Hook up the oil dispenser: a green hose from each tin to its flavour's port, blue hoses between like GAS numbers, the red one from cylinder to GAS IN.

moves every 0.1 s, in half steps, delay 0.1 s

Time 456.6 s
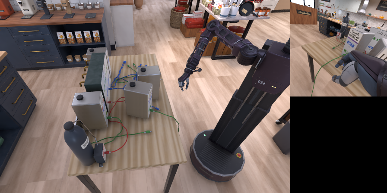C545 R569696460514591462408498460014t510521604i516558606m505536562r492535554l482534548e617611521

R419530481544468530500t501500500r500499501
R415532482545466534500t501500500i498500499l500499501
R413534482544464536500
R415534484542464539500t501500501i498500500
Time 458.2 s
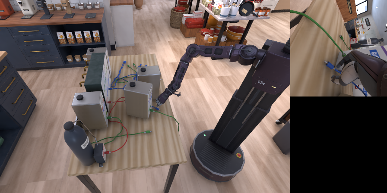C545 R525731455455587522451497413015t513520604i513559605m505537562r492533556l482533550e581635488

hold
hold
hold
hold
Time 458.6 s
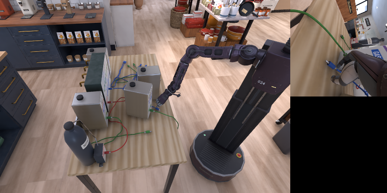C545 R525732455455587522451497413015t513520604i513559605m505537562r492533556l482533550e581636487

hold
R502496500
hold
hold
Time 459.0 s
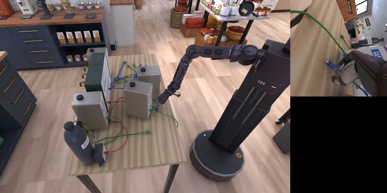C545 R525732455455587522451497413015t513520604i513559605m505537562r492533556l482533550e581636487

hold
hold
hold
hold
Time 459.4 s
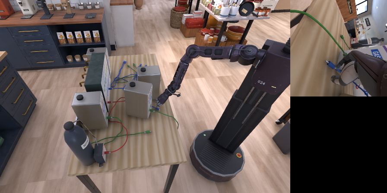C545 R525732455455587522451497413015t513520604i513559605m505537562r492533556l482533550e581636487

hold
hold
hold
hold
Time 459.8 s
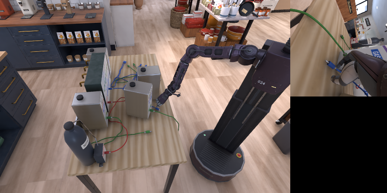C545 R525732455455587522451497413015t513520604i513559605m505537562r492533556l482533550e581636487

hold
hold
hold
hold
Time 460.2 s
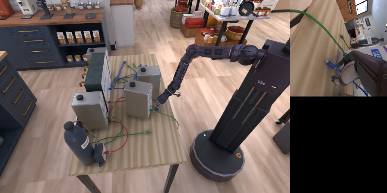C545 R525732455455587522451497413015t513520604i513559605m505537562r492533556l482533550e581636487

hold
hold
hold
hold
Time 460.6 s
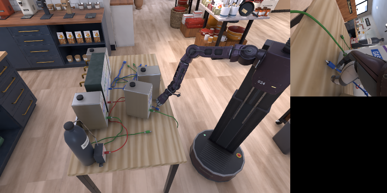C545 R525732455455587522451497413015t513520604i513559605m505537562r492533556l482533550e581636487

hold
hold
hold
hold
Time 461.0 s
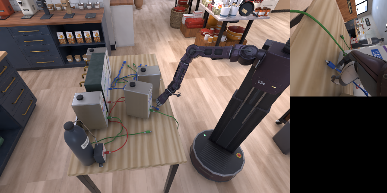C545 R525732455455587522451497413015t513520604i513559605m505537562r492533556l482533550e581636487

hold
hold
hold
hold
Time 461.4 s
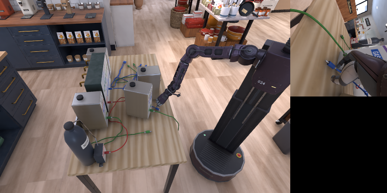C545 R525732455455587522451497413015t513520604i513559605m505537562r492533556l482533550e581636487

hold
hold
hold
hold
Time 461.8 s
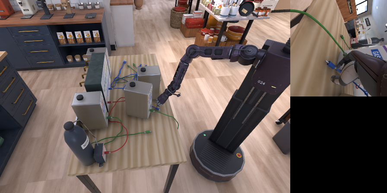C545 R525732455455587522451497413015t513520604i513559605m505537562r492533556l482533550e581636487

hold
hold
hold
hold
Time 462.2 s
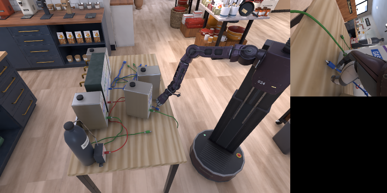C545 R525732455455587522451497413015t513520604i513559605m505537562r492533556l482533550e581636487

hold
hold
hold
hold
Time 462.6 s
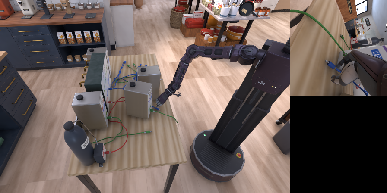C545 R525732455455587522451497413015t513520604i513559605m505537562r492533556l482533550e581636487

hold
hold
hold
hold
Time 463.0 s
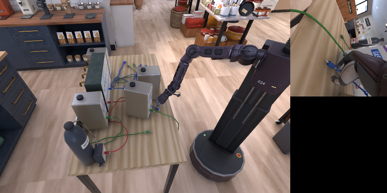C545 R525732455455587522451497413015t513520604i513559605m505537562r492533556l482533550e581636487

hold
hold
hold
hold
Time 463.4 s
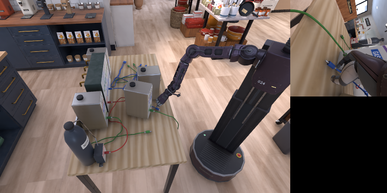C545 R525732455455587522451497413015t513520604i513559605m505537562r492533556l482533550e581636487

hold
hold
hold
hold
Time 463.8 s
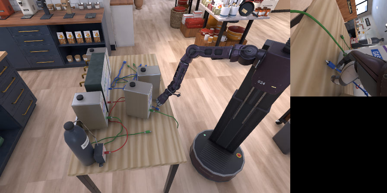C545 R525732455455587522451497413015t513520604i513559605m505537562r492533556l482533550e581636487

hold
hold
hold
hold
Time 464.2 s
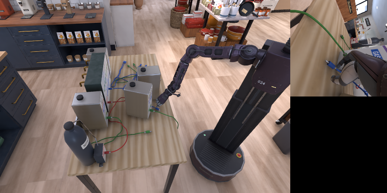C545 R525732455455587522451497413015t513520604i513559605m505537562r492533556l482533550e581636487

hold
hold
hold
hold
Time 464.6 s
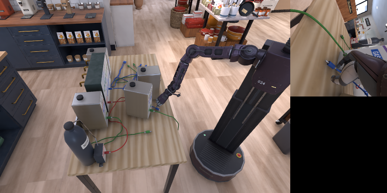C545 R525732455455587522451497413015t513520604i513559605m505537562r492533556l482533550e581636487

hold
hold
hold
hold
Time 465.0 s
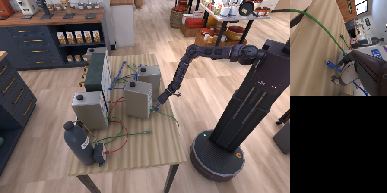C545 R525732455455587522451497413015t513520604i513559605m505537562r492533556l482533550e581636487

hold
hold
R502498498
R496500491500494498500
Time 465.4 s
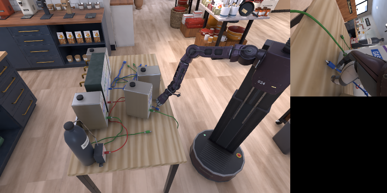C545 R525732455455587522451497413015t513520604i513559605m505537562r492533556l482533550e581636487

R493504483500490498500
R488510478499486496500
R488516478499484496500
R491520483500488498500
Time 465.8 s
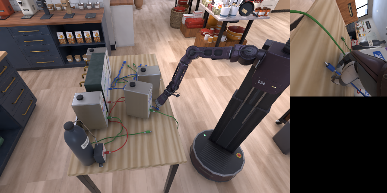C545 R523733453455587519456497410015t513520604i513559605m505537562r492533556l482533550e581638486

R498522492500494498500
R501516496
R502510498
R504504497
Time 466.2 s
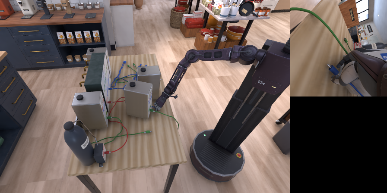C545 R522737451456588516461498408015t513520604i513559605m505537562r492533556l482533550e580642483

hold
hold
hold
hold
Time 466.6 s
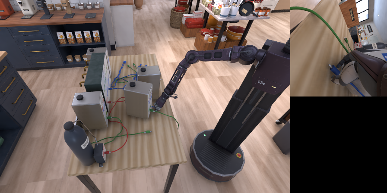C545 R522738451456588516461498408015t513520604i513559605m505537562r492533556l482533550e580643482

hold
hold
hold
hold
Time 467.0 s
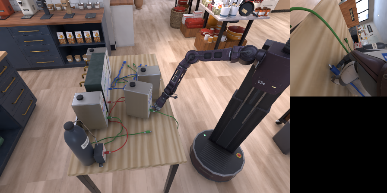C545 R522738451456588516461498408015t513520604i513559605m505537562r492533556l482533550e580643482

hold
hold
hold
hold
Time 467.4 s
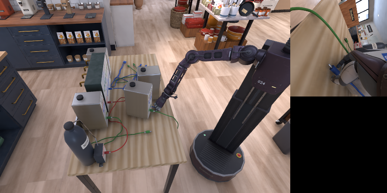C545 R522738451456588516461498408015t513520604i513559605m505537562r492533556l482533550e580643482

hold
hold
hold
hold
